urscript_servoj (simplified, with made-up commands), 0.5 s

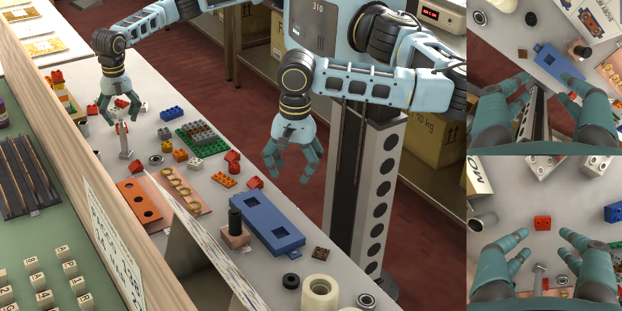R joints 65 45 -68 78 -107 89 39, 545 -283 59, -1 1 -100, -98 18 1, 44, tips 19 -30 131, 19 30 131, -19 30 131, -19 -31 131. L joints 103 81 -96 123 -84 95 -8, 387 322 194, 0 0 -100, 64 -76 0, 44, tips 19 30 131, 19 -30 131, -19 -30 131, -19 30 131. Torso joints 755. Base. Camera 954 1110 899, -39 -72 -57, -87 49 -2
right: servoj([1.1279, 0.7858, -1.1867, 1.3542, -1.8679, 1.5618, 0.6863])
right: rq_move(154)
right: set_thumb([0.019, -0.030, 0.131])
right: set_index([0.019, 0.030, 0.131])
right: set_middle([-0.019, 0.030, 0.131])
right: set_ring([-0.019, -0.031, 0.131])
left: servoj([1.7972, 1.4161, -1.6695, 2.1399, -1.4724, 1.6550, -0.1441])
left: rq_move(154)
left: set_thumb([0.019, 0.030, 0.131])
left: set_index([0.019, -0.030, 0.131])
left: set_middle([-0.019, -0.030, 0.131])
left: set_ring([-0.019, 0.030, 0.131])
set_torso([0.755])
set_base([0.000, 0.000, 0.0000])

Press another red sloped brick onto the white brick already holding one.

right: servoj([1.1174, 0.7727, -1.1986, 1.3211, -1.8926, 1.5330, 0.6712])
right: rq_move(153)
left: servoj([1.7967, 1.4148, -1.6699, 2.1382, -1.4720, 1.6547, -0.1446])
set_base([0.000, 0.000, 0.0002])
